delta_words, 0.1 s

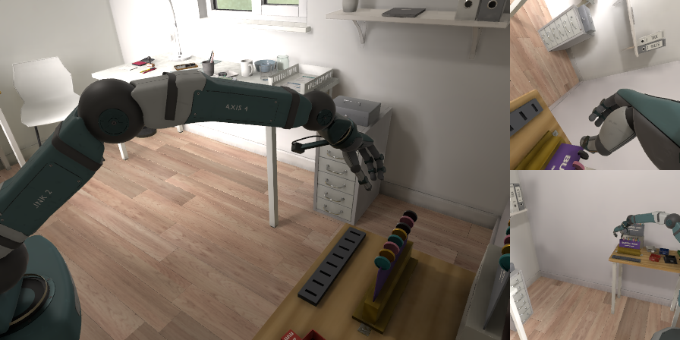R 240 445 662, 39 87 -30, 60 0 80, 30, tips 15 24 124, 22 69 125, 4 70 125. Base. Camera 659, -3 52 85, 100 5 0

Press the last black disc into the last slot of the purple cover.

done
